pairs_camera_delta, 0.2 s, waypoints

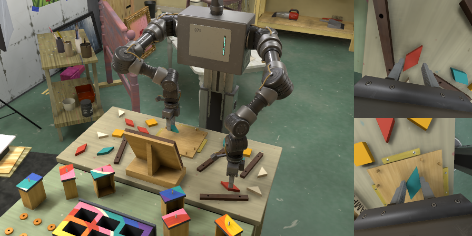R -31 41 1872, -1 83 56, 41 -51 76, 36. L 237 272 1567, -1 84 55, 23 -53 81, 47. Base. Camera 1948, 1 -84 -55

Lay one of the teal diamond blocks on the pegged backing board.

R: position x=+5 y=+7 z=+3 rotation rx=-0.3 ry=-0.4 rz=-0.7 grip=-3 | L: position x=-1 y=-2 z=+0 rotation rx=+0.0 ry=+0.6 rz=+0.4 | base forward=+0 left=+0 turn_left=+0.0
